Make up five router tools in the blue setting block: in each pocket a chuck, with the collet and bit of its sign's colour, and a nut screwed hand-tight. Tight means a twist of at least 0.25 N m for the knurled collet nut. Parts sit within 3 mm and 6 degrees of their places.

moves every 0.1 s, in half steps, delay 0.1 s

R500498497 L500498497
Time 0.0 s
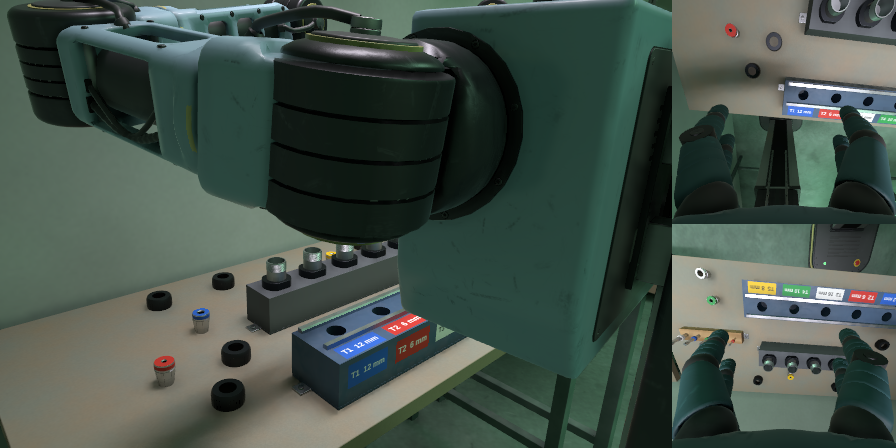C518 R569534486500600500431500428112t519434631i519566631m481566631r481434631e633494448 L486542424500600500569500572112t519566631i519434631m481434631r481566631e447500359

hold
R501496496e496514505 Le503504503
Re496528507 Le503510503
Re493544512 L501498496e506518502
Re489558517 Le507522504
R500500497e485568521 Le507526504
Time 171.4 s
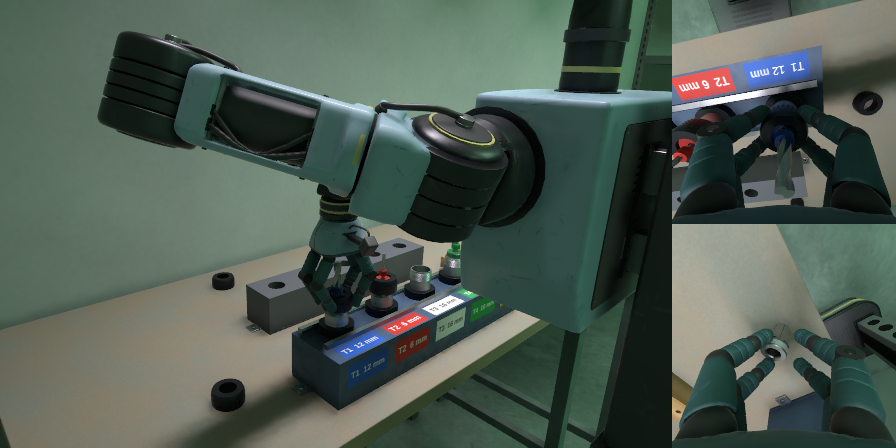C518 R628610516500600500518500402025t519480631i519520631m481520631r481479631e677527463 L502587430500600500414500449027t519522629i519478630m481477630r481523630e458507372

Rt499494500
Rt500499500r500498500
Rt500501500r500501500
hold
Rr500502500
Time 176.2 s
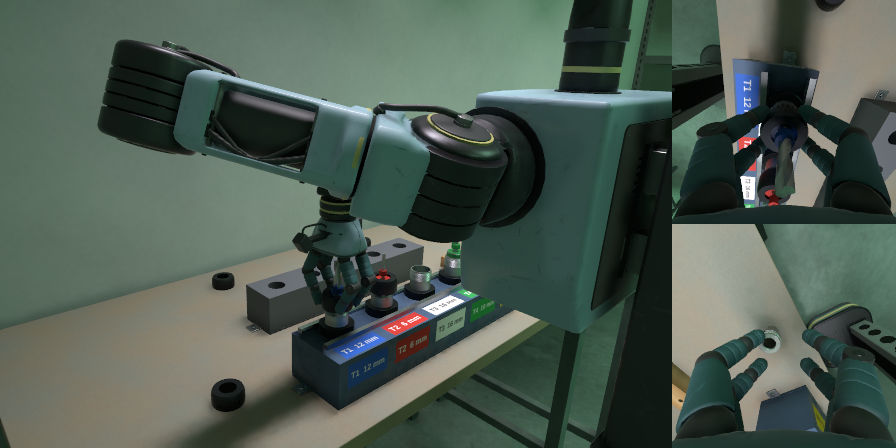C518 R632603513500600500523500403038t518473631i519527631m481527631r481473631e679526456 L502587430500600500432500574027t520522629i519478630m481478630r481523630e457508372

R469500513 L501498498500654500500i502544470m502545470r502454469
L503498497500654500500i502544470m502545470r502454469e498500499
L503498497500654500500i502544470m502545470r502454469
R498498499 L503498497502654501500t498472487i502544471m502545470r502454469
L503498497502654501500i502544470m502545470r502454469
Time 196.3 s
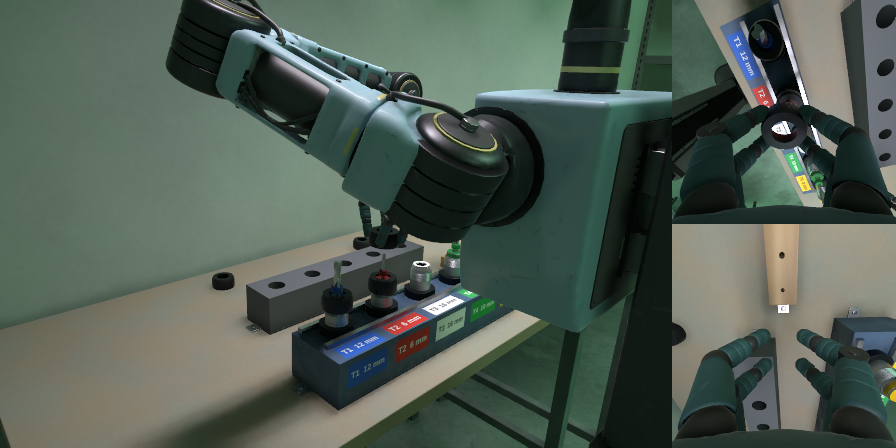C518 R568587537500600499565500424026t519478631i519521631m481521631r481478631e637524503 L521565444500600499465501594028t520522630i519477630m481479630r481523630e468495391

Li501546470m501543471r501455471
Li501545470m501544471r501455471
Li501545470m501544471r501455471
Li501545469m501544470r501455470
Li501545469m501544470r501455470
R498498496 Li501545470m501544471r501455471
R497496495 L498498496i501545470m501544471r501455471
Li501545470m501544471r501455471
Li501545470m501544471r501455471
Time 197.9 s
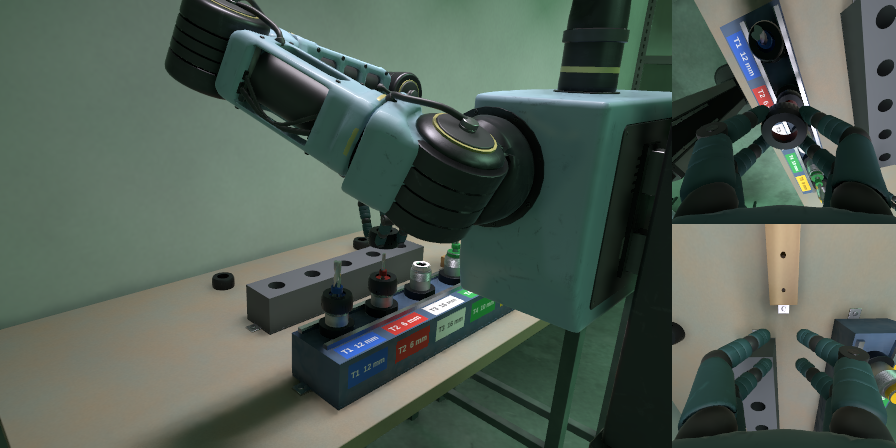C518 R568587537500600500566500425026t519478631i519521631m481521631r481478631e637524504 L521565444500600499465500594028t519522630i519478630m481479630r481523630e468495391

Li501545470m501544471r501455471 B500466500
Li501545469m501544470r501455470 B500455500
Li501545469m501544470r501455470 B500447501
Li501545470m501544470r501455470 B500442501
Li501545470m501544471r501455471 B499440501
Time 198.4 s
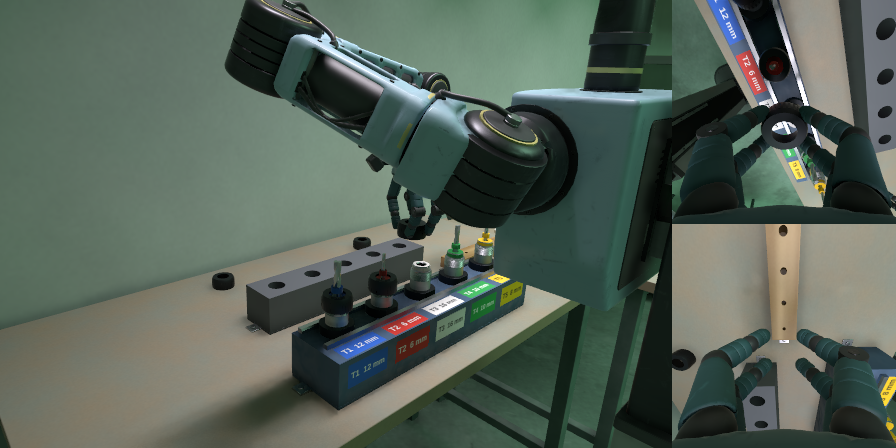C518 R583588551500600500566500425026t519478631i519521631m481521631r481478631e650524516 L537565458500600499465500594028t519522630i519478630m481479630r481523630e482495403

R500498497 Li501545470m501544470r502455470 B499440500
Li501545470m502544470r502455470 B499443500
Li502545470m502544470r502455470 B500448500
Li502545470m502544470r502455470 B500456500
Li502545470m502544470r502455470 B500465500
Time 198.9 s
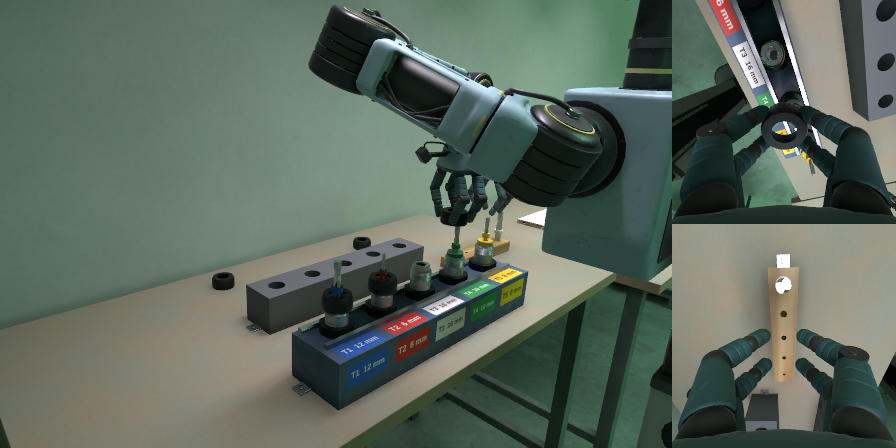C518 R606588570500600500566500425026t519478631i519521631m481521631r481478631e672524535 L559565477499600499465501594028t519522630i519478630m481479630r481523630e504495422

Li502545470m502544470r502455470 B500477500
Li502545470m502544470r502455470 B500489501
Li502545470m502544470r502455470
Li502545470m502544470r502455470
Li502545470m502544470r502455470
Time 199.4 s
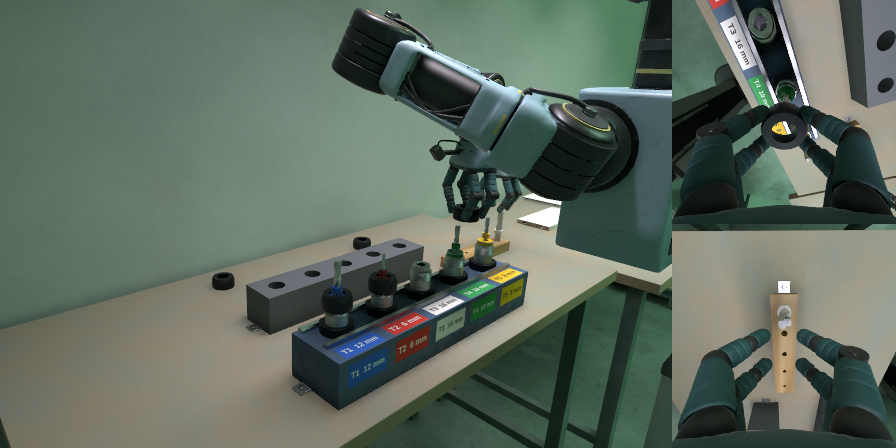C518 R611588575500600500566500425026t519478631i519521631m481521631r481478631e680524542 L564565482500600499465500594028t519522630i519478630m481479630r481523630e512495428

Li502545470m502544470r502455470
Li502545470m502544470r502455470
Li502545470m502544470r502455470
Li502545470m502544470r502455470
Li502545470m502544470r502455470
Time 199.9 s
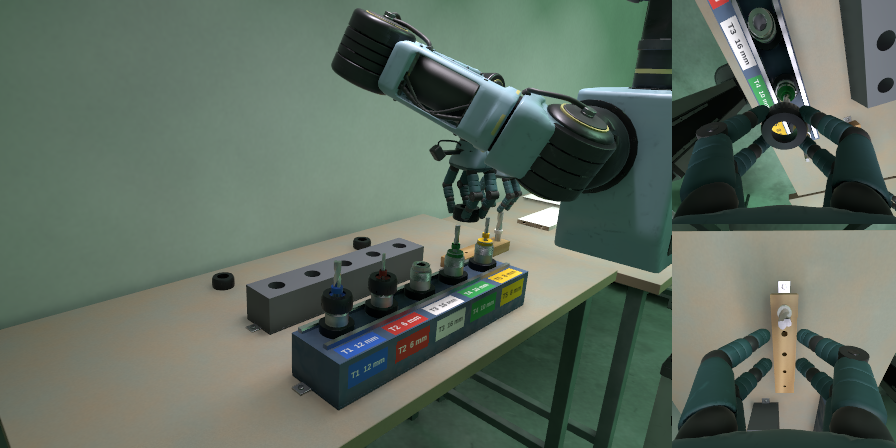C518 R611588576500600500566500425026t519478631i519521631m481521631r481478631e680524542 L565565482500600499465501594028t519522630i519478630m481479630r481523630e512495429

Li502545470m502544470r502455470
Li502545470m502544470r502455470
Li502545470m502544470r502455470
Li502545470m502544470r502455470
Li502545470m502544470r502455470
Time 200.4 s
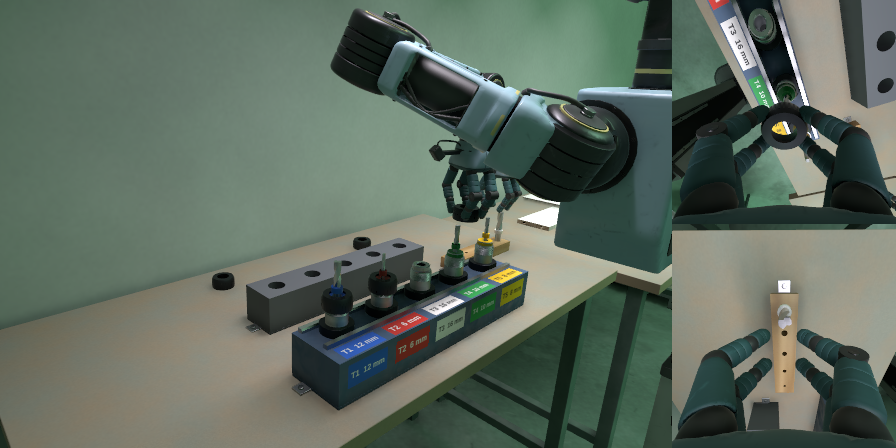C518 R611588575500600500566500425026t519478631i519521631m481521631r481478631e680524542 L565565482500600499465501594028t519522630i519478630m481479630r481523630e512495429

Li502545470m502544470r502455470
Li502545470m502544470r502455470
Li502545470m502544470r502455470
Li502545470m502544470r502455470
Li502545470m502544470r502455470
Li502545470m502544470r502455470
Li502545470m502544470r502455470
Li502545470m502544470r502455470
Li502545470m502544470r502455470
R503500500 L495500496500494500500i502545470m502544470r502455470
R509506502 L484506494501480498500i502545470m502544470r502455470
R512516505 L474514494503466500500i502545470m502544470r502455470
R510530503 L477526494503454500500i502545470m502544470r502455470
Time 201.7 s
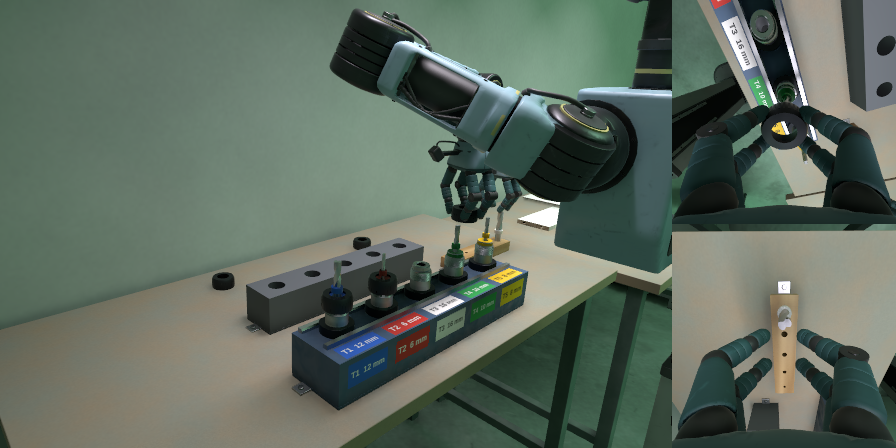C518 R612589576500600500566500425026t519478631i519521631m481521631r481478631e680525542 L563566482500600500458500591028t519522630i519478630m481479630r481523630e511496427

R507546501 L487540494502450501500i502545470m502544470r502455470
R503564500 L495558496500448500500i502545470m502544470r502455470
R501574498 L500570497500448500500i502545470m502544470r502455470
R500574497 L500572497500448500500i502545470m502544470r502455470
R500562497 L501566496500448500500i502545470m502544470r502455470
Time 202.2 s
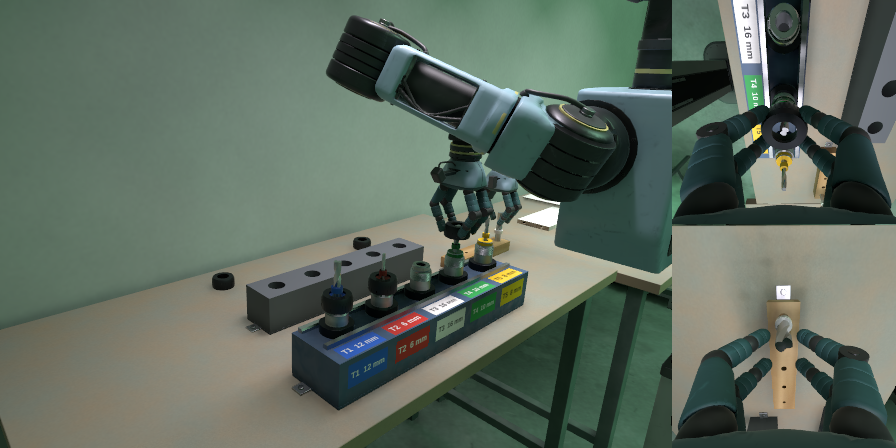C518 R613599577500600499566500425026t519478631i519521631m481521631r481478631e680527542 L561575482500600500432500574028t519522630i519478630m481479630r481523630e511498428

R501544496 L499554494500448500500i502545470m502544470r502455470
R501528496t499505500i500496501m500496501r500505500 L501540496500454500500i502545470m502544470r502455470
R501514496502502501500 L500528497t499472488i502545470m502544470r502455470
Rt500505500i500496500m500496500r500505500 L500518497502484501500i502545470m502544470r502455470
Rt500501500i500495500m500495500r500505500 Li502545470m502544470r502455470
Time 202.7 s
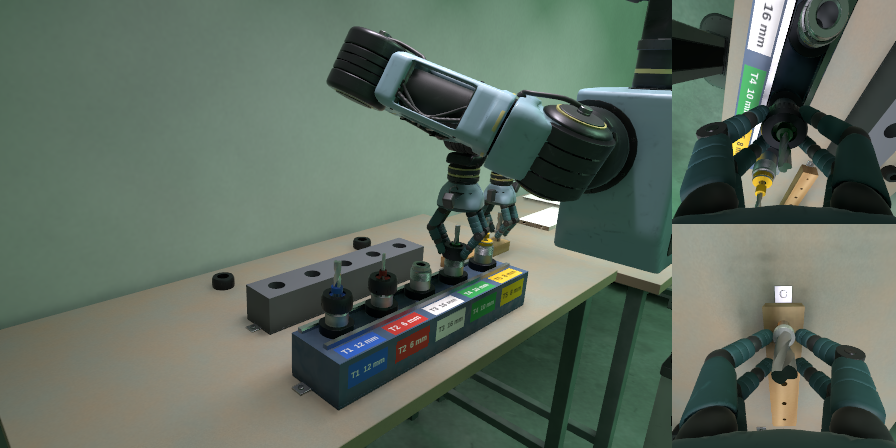C518 R613607576500600500566500425021t518482631i519519632m481518631r481482631e678530542 L561585481500600500414500551028t519522630i519478630m481479630r481523630e511501431

Rt500505498i500491497m500492497r500508497 Li502545469m502544469r502455470
Rt500511495i500483493m500484493r500516493 L500502497500500500500t499472487i502545470m502544470r502455470
Rt500517493i500476488m500478489r500521489 Li502545470m502544470r502455470
Rm500483491 Li502545470m502543470r502455470
Rt500517494i500476489r500512494 Li502545470m502544470r502455470
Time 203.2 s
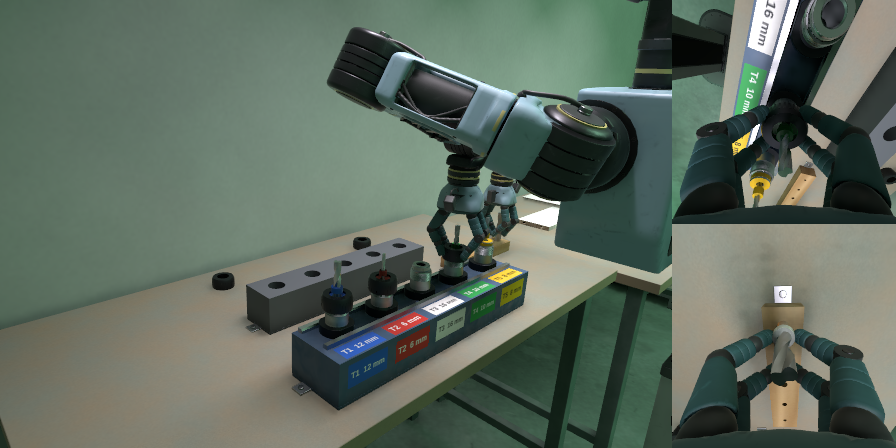C518 R613607576500600500566500424017t519483630i519516631m481506627r481494627e678530542 L561585481500600500413500549028t519523630i519478630m481479630r481523630e511501431

Rt500515494i500478490m500490495r500510495 Li502545470m502544470r502455470
Rt500510497i500485494m500496499r500504499 Li502545470m502544470r502455470
Rt500507498i500489496m500500501r500500501 Li502545470m502543470r502455470
Li502545470m502543470r502455470
R500490497 L500502497500516500500i502545470m502544470r502455470
R500472497 L500502497500558500500i502545470m502543470r502455470e500504503
R498442499 L500502497500600500500i502545470m502543470r502455470
R498404499 L500502497500632500500i502545470m502543470r502455470
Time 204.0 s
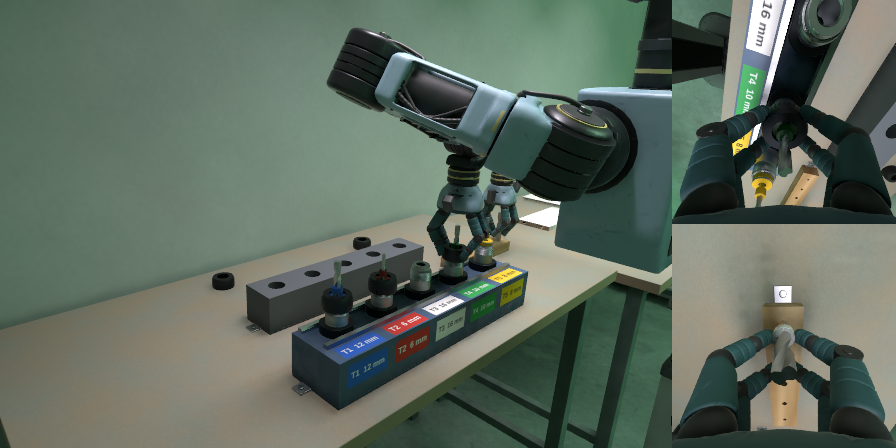C518 R613606576500600500566500424018t519483631i519517631m481507628r481493628e679530542 L561585481500600500417500555028t519522630i519478630m481479630r481523630e511501431

R498374490t500509497i500487495m500497498r500502498 L500502497500646500500i502545470m502543470r502455470
R494362469t500511496i500485494m500495497r500505497 L500502497500652500500i502545470m502543470r502455470
R489370441t500512496i500482493m500493496r500507496e515464494 L500502497500652500500i502545470m502543470r502455470e494512498
R484392409t500514495i500480492m500491496r500509496 L500502497500652500500i502545470m502543470r502455470
R479416384t500515494i500477490m500489495r500511495 L500502497500652500500i502545470m502543470r502455470
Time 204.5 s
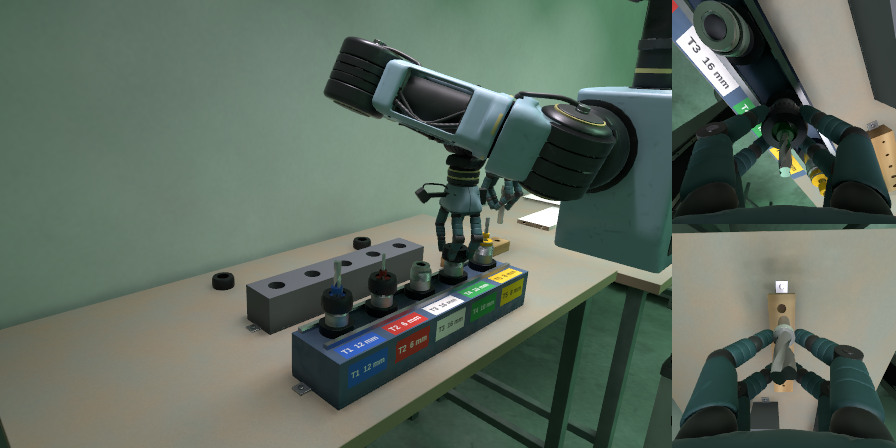C518 R612583572499600501565501424017t519483631i519517631m481506627r481494627e683523541 L561585481500600500503500600028t519522630i519478630m481479630r481523630e510504431

R477440364t500516493i500475488m500487493r500513493 L500502497500654500500i502545470m502543470r502455470
R474456355 L501502498500654500500i502545470m502543470r502455470
R474470349 L501502498500654500500i502545470m502543470r502455470e496514502
R472478348t500515494 L501502498501652498500i502545470m502543470r502455470
R471484349 L501502498501652498500i502545470m502543470r502455470
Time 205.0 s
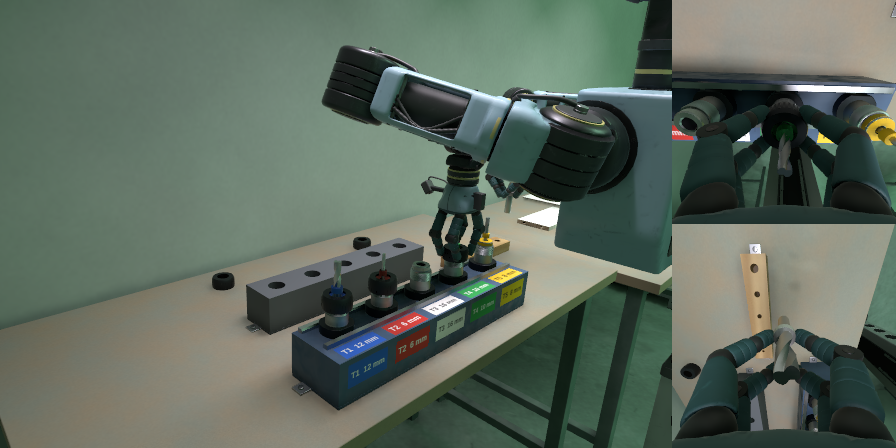C518 R608573549499600501565501424016t519484630i519517631m481505627r481494627e684521540 L561585481500600500580500559028t519522630i519478630m481479630r481523630e509507431

R474490355 L501502498500652500500i502545470m502543470r502455470e497510500
R477494370 L501502498500654500500i502545470m502543470r502455470
R482496392 L501502498500654500500i502545470m502543470r502455470
R488496420e460490511 L503502497500654500500i502545470m502543470r502455470
R492498447e471490507 L503502497500652500500i502545470m502543470r502455470
